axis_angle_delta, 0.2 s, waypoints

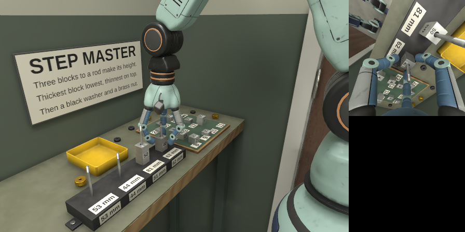R 374 32 56, 2 3 -100, 100 6 2, 40, tips 0 -28 147, 25 14 146, -24 14 146. Base. Camera 12 482 354, 54 -75 -38, -82 -58 -1

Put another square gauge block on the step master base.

position: 0.0 0.1 4.5; gripper: 4.0; thumb: 0.0 0.0 0.0; index: 0.0 0.0 0.0; middle: 0.0 0.0 0.0
base: 0.0 0.0 0.0
